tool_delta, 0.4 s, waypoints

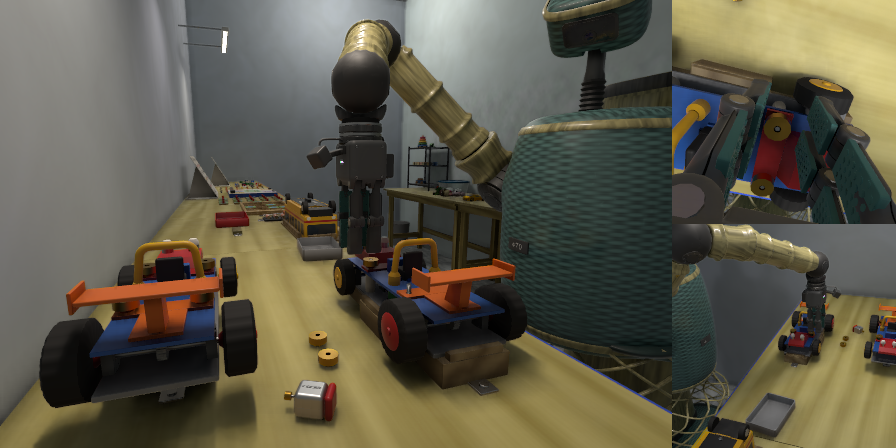R 36 123 553, 0 100 0, -27 0 96, 33. Camera 246, 0 18 98, 100 0 0

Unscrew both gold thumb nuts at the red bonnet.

R501499519500500500500
